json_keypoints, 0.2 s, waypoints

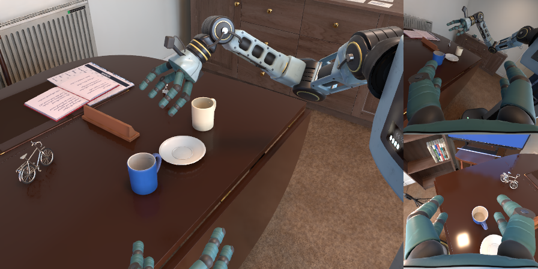R 507 -400 301, 73 34 -60, 38 -92 -6, 93, tips 19 -55 131, 19 54 132, -19 54 132, -19 -54 132. L 504 44 296, -31 -95 -7, -89 27 38, 112, tips 19 66 131, 19 -66 131, -19 -66 131, -19 66 131. Camera 530 383 764, -13 -79 -60, -99 16 0
{"right": {"points": [419.9, -440.5, 372.7, 485.4, -347.7, 304.1, 528.6, -452.0, 297.5], "thumb": [18.6, -55.2, 131.0], "index": [18.6, 54.1, 131.6], "middle": [-18.6, 54.1, 131.6], "ring": [-18.6, -54.1, 131.6]}, "left": {"points": [541.6, 157.7, 304.8, 445.6, 61.6, 321.3, 562.2, 26.7, 271.2], "thumb": [18.6, 66.1, 131.0], "index": [18.6, -66.2, 131.0], "middle": [-18.6, -66.2, 131.0], "ring": [-18.6, 66.2, 131.0]}}

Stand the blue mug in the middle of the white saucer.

{"right": {"points": [483.6, -431.1, 286.0, 538.6, -354.8, 192.3, 568.3, -464.6, 189.3], "thumb": [18.6, -55.3, 130.9], "index": [18.6, 54.7, 131.5], "middle": [-18.6, 54.7, 131.5], "ring": [-18.6, -54.7, 131.5]}, "left": {"points": [541.5, 157.8, 304.5, 445.4, 61.7, 321.1, 562.1, 26.7, 271.0]}}
